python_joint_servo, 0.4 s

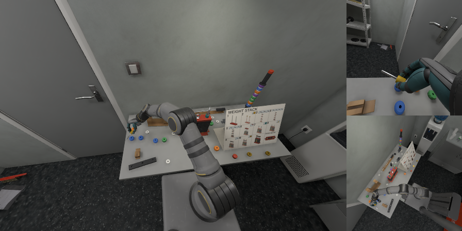R joints -19 57 13 72 45 40 -57, 479 374 136, -38 23 -90, 53 85 -1, 14, tips 13 27 105, 17 53 106, 3 54 105. Torso joints 581. Base. Camera 18 150 791, 66 -8 -75, -12 -99 0
arm.servo_j([-0.340, 0.987, 0.233, 1.252, 0.793, 0.703, -0.989])
arm.gripper.move(0.014)
arm.move_thumb(0.013, 0.027, 0.105)
arm.move_index(0.017, 0.053, 0.106)
arm.move_middle(0.003, 0.054, 0.105)
torso.move(0.581)
base.move(0.000, 0.000, 0.000)

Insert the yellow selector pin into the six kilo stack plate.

arm.servo_j([-0.380, 0.734, 0.207, 1.589, 0.983, 0.242, -0.723])
arm.gripper.move(0.000)
arm.move_thumb(0.014, 0.037, 0.101)
arm.move_index(0.017, 0.045, 0.103)
arm.move_middle(0.003, 0.051, 0.104)
